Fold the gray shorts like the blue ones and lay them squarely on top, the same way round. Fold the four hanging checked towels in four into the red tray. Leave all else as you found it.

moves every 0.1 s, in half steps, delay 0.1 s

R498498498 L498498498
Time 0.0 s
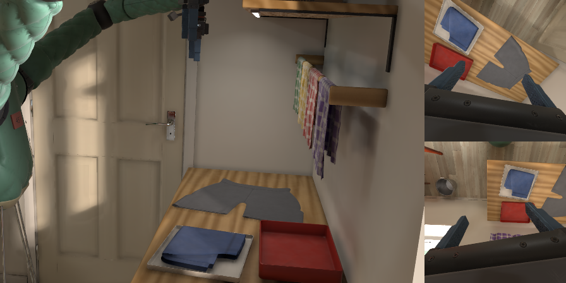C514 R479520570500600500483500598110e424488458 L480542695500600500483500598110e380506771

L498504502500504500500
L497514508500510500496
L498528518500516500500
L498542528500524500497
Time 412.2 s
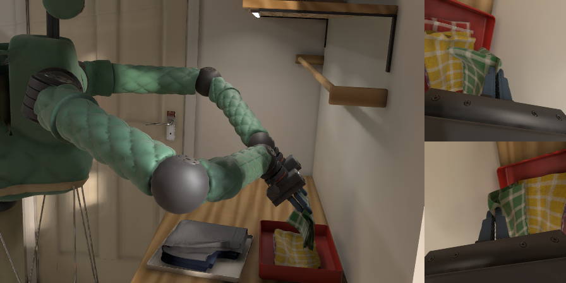C514 R572643599569572492429570508004e477586491 L576643639569572493571430492004e490566755

R532504497499506486500 L540504499499506486500
R526506498497506486500 L538504499499506486500
R522506500497506488500 L532506497499506488500
R522506500499506488500 L530508499497506490500
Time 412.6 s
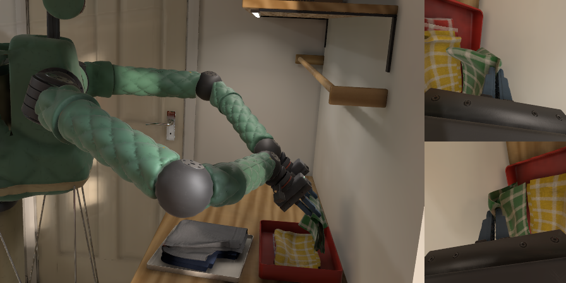C514 R579645598575565488436576510004e479589494 L585645638575565489564424490004e490570753

R518508500499506490500 L526508500497506490500
R516508499497506490500 L524506500497506490500
R512508501497506492500 L518508498499506490500e503520486
R508506501499504492500 L512506499499504492500
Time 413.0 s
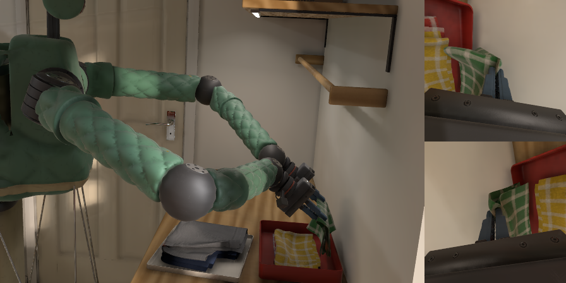C514 R583648598579560484442580511004e481592497 L591648638579560485559420488004e490574753

R502502502499504494500 L508504499499504494500
R500500500
hold
hold
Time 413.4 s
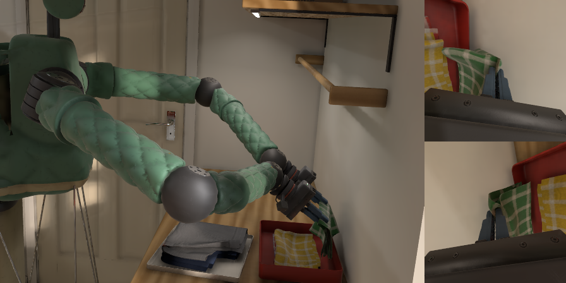C514 R584649598580557482444582513004e482593498 L593649638580557483556418487004e490576752

hold
hold
hold
hold
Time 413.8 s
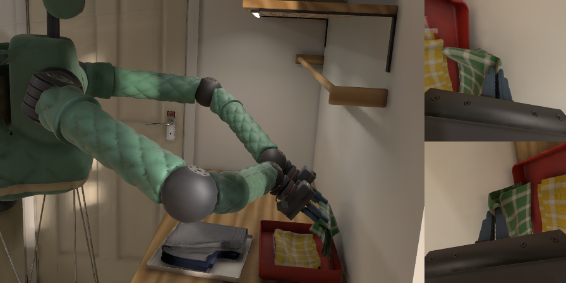C514 R584649598580557482444582512004e482593498 L593649638580557483556418487004e490576752

hold
hold
hold
L498496502
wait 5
R496500502 L496500500
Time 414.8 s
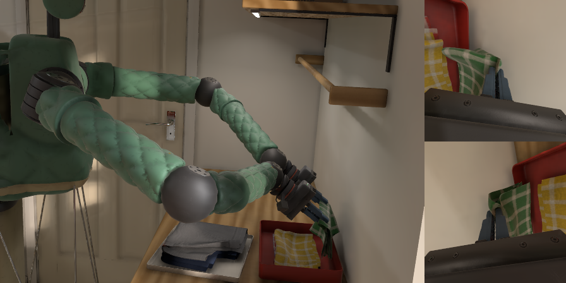C514 R584649598580557482444582512004e482593498 L593649638580557483556418487004e490576752

R496506502 L496506500
R498514502 L498514502
R498516502 L498516502
R496516502 L496518502
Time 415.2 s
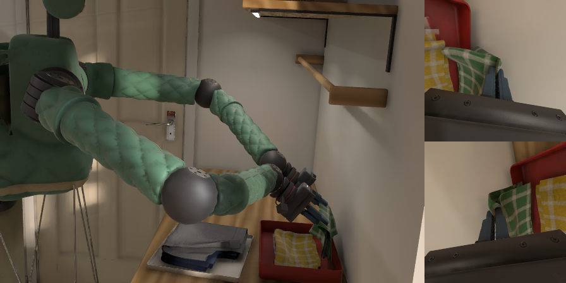C514 R584652598580557482444582512004e482594498 L593651638580557483556418487004e490577752

R494514503 L494516501
R490512503500498504500e507502507 L490512503500498504500
R486508503501498508500 L484508503501498508500
R478504502503496510500 L474504504501496510500
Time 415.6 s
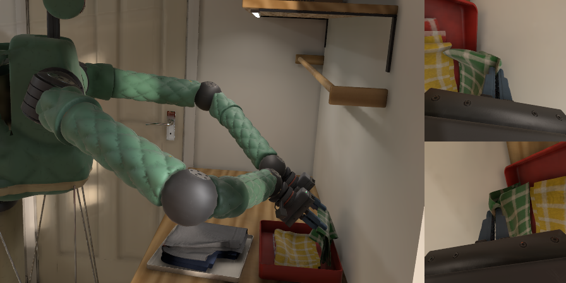C514 R583655598579559483443581512004e482595499 L592655638579559484557419487004e490580752

R468506503503496512500 L464506505503496512500
R466506503503496512500 L460506503503496512500e503492492
R464506505501496512500 L460508505503496512500e503494492
R466510505501496512500 L460510505501496512500e503498492
